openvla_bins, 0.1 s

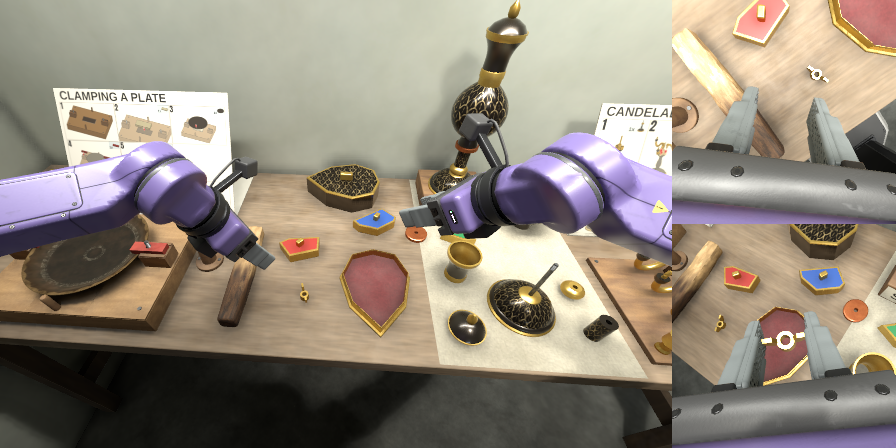R 132 -20 476, -43 8 90, 80 -44 42, 39. L -139 45 524, 29 44 85, 66 55 -51, 49. Base. Head 3 46. Camera 552, 0 -70 -72

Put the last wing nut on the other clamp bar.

128 128 128 128 128 128 82 136 134 133 130 140 135 142 128 128 128 128 128
